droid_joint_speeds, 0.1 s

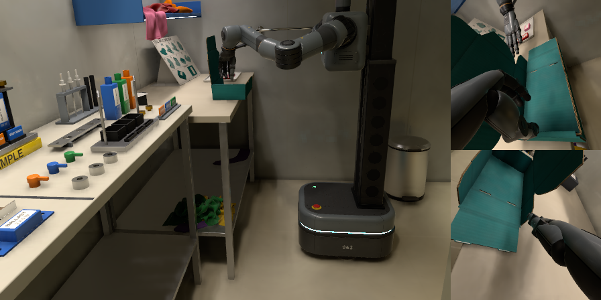R joints 41 45 -13 81 75 -94 -45, 630 -300 854, -6 -10 -99, 39 91 -12, 27, tips 55 105 74, 33 143 97, 6 153 102, -22 144 97. L joints 53 59 -43 114 84 -66 -5, 558 78 907, 0 0 -100, -42 91 0, 42, tips 16 -18 124, 26 -76 125, 6 -76 125, -15 -76 121. Torso joints 546. Base. Camera 263 1885 1187, 17 -93 -33, -98 -17 -5

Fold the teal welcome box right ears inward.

[0.00, -0.09, -0.09, -0.03, -0.06, 0.07, -0.01, 0.71, 0.013, -0.005, 0.000, 0.000, 0.000, 0.000, 0.000, 0.000, 0.000, 0.000, 0.000, 0.000, 0.07, -0.29, -0.37, 0.01, -0.78, -0.06, 0.98, 0.57, 0.000, 0.000, 0.000, 0.000, 0.000, 0.000, 0.000, 0.000, 0.000, 0.000, 0.000, 0.000, -0.001, 0.000, 0.000, 0.00]
